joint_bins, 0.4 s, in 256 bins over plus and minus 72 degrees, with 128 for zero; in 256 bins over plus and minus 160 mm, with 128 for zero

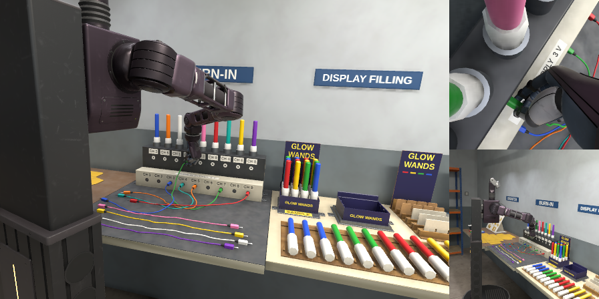R joints 75 14 -99 79 74 -67 151, 515 55 130, 1 67 -74, 17 -73 -66, 4, tips 12 31 104, 21 49 107, 4 46 105, -8 34 48, -18 34 44. Torso joints 730. Base. Camera -378 -569 421, 88 43 -20, 45 -89 5

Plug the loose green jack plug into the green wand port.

128 130 128 132 126 128 131 0 127 126 132 129 130 129 128 129 130 128 129 127 128 129 127 128 128 128 128
